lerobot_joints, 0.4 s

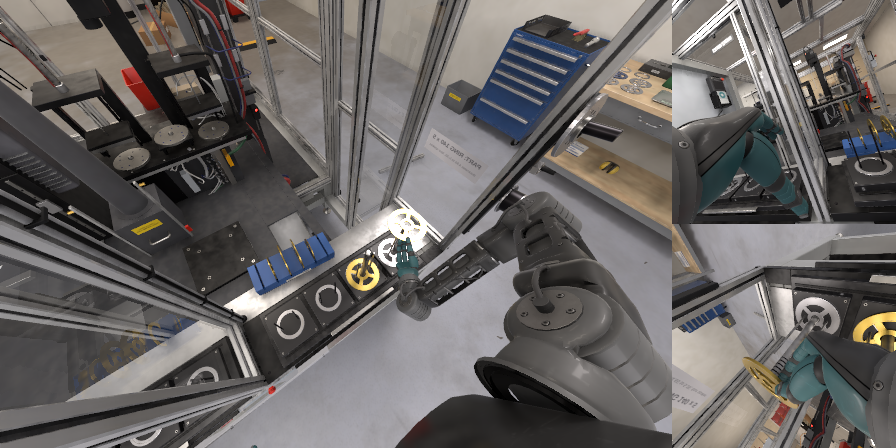R joints 25 70 -98 118 -29 -104 -48, 297 -479 300, 69 -64 34, 13 -35 -93, 0, tips 15 39 124, 18 54 125, 4 53 125, -12 48 120. L joints 12 58 -115 126 -83 -100 131, 174 183 279, 65 -17 -74, -76 -20 -62, 96, tips 15 12 123, 21 -106 124, 4 -106 125, -13 -107 122. Torso joints 638. Base. Camera 210 -48 986, 38 -37 -85, -70 -72 0
{"right_j1.pos": 25.1, "right_j2.pos": 70.2, "right_j3.pos": -98.4, "right_j4.pos": 117.6, "right_j5.pos": -29.3, "right_j6.pos": -103.7, "right_j7.pos": -48.1, "right_grip.pos": 0, "right_thumb_x.pos": 14.6, "right_thumb_y.pos": 38.5, "right_thumb_z.pos": 124.0, "right_index_x.pos": 17.6, "right_index_y.pos": 54.0, "right_index_z.pos": 124.5, "right_middle_x.pos": 4.3, "right_middle_y.pos": 52.9, "right_middle_z.pos": 124.7, "right_ring_x.pos": -11.6, "right_ring_y.pos": 47.9, "right_ring_z.pos": 119.7, "left_j1.pos": 11.8, "left_j2.pos": 57.6, "left_j3.pos": -115.4, "left_j4.pos": 125.6, "left_j5.pos": -82.6, "left_j6.pos": -100.4, "left_j7.pos": 130.6, "left_grip.pos": 100, "left_thumb_x.pos": 15.0, "left_thumb_y.pos": 12.0, "left_thumb_z.pos": 123.1, "left_index_x.pos": 21.1, "left_index_y.pos": -105.7, "left_index_z.pos": 124.2, "left_middle_x.pos": 4.0, "left_middle_y.pos": -106.2, "left_middle_z.pos": 125.3, "left_ring_x.pos": -12.6, "left_ring_y.pos": -106.9, "left_ring_z.pos": 121.5, "t1.pos": 638.2, "forward.pos": 0.0, "left.pos": 0.0, "turn_left.pos": 0.0}

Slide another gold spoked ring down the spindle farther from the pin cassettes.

{"right_j1.pos": 23.2, "right_j2.pos": 64.0, "right_j3.pos": -99.7, "right_j4.pos": 107.4, "right_j5.pos": -30.9, "right_j6.pos": -101.7, "right_j7.pos": -44.6, "right_grip.pos": 0, "right_thumb_x.pos": 14.0, "right_thumb_y.pos": 68.4, "right_thumb_z.pos": 109.1, "right_index_x.pos": 19.8, "right_index_y.pos": 36.0, "right_index_z.pos": 116.4, "right_middle_x.pos": 5.1, "right_middle_y.pos": 43.9, "right_middle_z.pos": 120.8, "right_ring_x.pos": -11.4, "right_ring_y.pos": 47.9, "right_ring_z.pos": 119.7, "left_j1.pos": 11.8, "left_j2.pos": 57.6, "left_j3.pos": -115.4, "left_j4.pos": 125.5, "left_j5.pos": -82.6, "left_j6.pos": -100.3, "left_j7.pos": 130.6, "left_grip.pos": 100, "left_thumb_x.pos": 15.0, "left_thumb_y.pos": 12.0, "left_thumb_z.pos": 123.1, "left_index_x.pos": 21.1, "left_index_y.pos": -105.6, "left_index_z.pos": 124.2, "left_middle_x.pos": 4.0, "left_middle_y.pos": -106.2, "left_middle_z.pos": 125.3, "left_ring_x.pos": -12.6, "left_ring_y.pos": -106.9, "left_ring_z.pos": 121.5, "t1.pos": 638.3, "forward.pos": 0.0, "left.pos": 0.1, "turn_left.pos": 0.0}
